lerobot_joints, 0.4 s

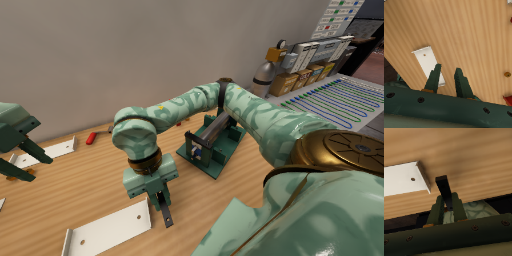R joints 93 34 -84 128 -107 105 78, 306 -76 74, -38 13 -92, -30 -96 -1, 17. L joints 122 25 -92 96 -110 116 -108, 495 83 205, -1 0 -100, 62 -78 0, 28. Torso joints 228. Base. Head -44 44. Camera 175 -57 445, 52 -50 -69, -69 -72 0
{"right_j1.pos": 93.1, "right_j2.pos": 33.6, "right_j3.pos": -83.9, "right_j4.pos": 127.9, "right_j5.pos": -107.3, "right_j6.pos": 104.7, "right_j7.pos": 78.2, "right_grip.pos": 16, "left_j1.pos": 122.3, "left_j2.pos": 25.0, "left_j3.pos": -91.7, "left_j4.pos": 96.3, "left_j5.pos": -110.2, "left_j6.pos": 115.9, "left_j7.pos": -108.4, "left_grip.pos": 26, "t1.pos": 227.7, "forward.pos": 0.0, "left.pos": 0.0, "turn_left.pos": 0.0, "pan.pos": -43.8, "tilt.pos": 43.8}

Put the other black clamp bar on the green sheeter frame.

{"right_j1.pos": 105.2, "right_j2.pos": 46.9, "right_j3.pos": -80.7, "right_j4.pos": 127.7, "right_j5.pos": -98.1, "right_j6.pos": 117.6, "right_j7.pos": 56.8, "right_grip.pos": 11, "left_j1.pos": 122.3, "left_j2.pos": 25.0, "left_j3.pos": -91.7, "left_j4.pos": 96.3, "left_j5.pos": -110.2, "left_j6.pos": 115.9, "left_j7.pos": -108.4, "left_grip.pos": 26, "t1.pos": 227.7, "forward.pos": 0.0, "left.pos": 0.0, "turn_left.pos": 0.0, "pan.pos": -43.7, "tilt.pos": 43.8}
